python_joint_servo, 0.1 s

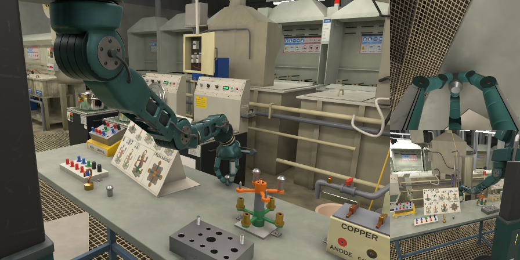R joints -12 45 48 -12 -55 -162, 668 106 21, 0 0 -100, -100 5 0, 13, tips 0 -14 152, 13 8 152, -13 8 153. Torso joints 716. Base. Camera -225 -583 491, 70 68 -24, 70 -71 1
arm.servo_j([-0.209, 0.788, 0.832, -0.207, -0.952, -2.819])
arm.gripper.move(0.013)
arm.move_thumb(0.000, -0.014, 0.152)
arm.move_index(0.013, 0.008, 0.152)
arm.move_middle(-0.013, 0.008, 0.153)
torso.move(0.716)
base.move(0.000, 0.000, 0.000)

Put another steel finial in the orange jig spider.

arm.servo_j([-0.204, 0.774, 0.915, -0.190, -1.010, -2.839])
arm.gripper.move(0.000)
arm.move_thumb(0.000, 0.001, 0.145)
arm.move_index(-0.005, -0.003, 0.140)
arm.move_middle(0.006, -0.003, 0.140)
